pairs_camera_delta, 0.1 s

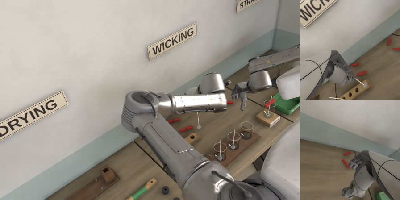R 443 12 1359, 1 77 64, -13 -64 76, 69, tips 12 8 134, 25 93 135, 7 94 135, -11 94 131. L 212 38 1211, 14 75 64, 59 46 -67, 0, tips 17 -43 134, 17 -59 136, 7 -47 77, -11 -43 69. Base. Camera 1040, -14 -76 -64

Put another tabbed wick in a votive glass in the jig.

R: position x=+3 y=-19 z=+42 rotation rx=+2.2 ry=+5.5 rz=+7.2 grip=-1 thumb thumb_x=+0 thumb_y=+0 thumb_z=+0 index index_x=+0 index_y=+0 index_z=+0 middle middle_x=+0 middle_y=-1 middle_z=+0 ring ring_x=+0 ring_y=+0 ring_z=+0 | L: position x=+45 y=-14 z=-19 rotation rx=+0.0 ry=+2.2 rz=+1.8 grip=+1 thumb thumb_x=+0 thumb_y=-3 thumb_z=-1 index index_x=+0 index_y=+3 index_z=-1 middle middle_x=+0 middle_y=+0 middle_z=+0 | base forward=+0 left=+0 turn_left=+0.0
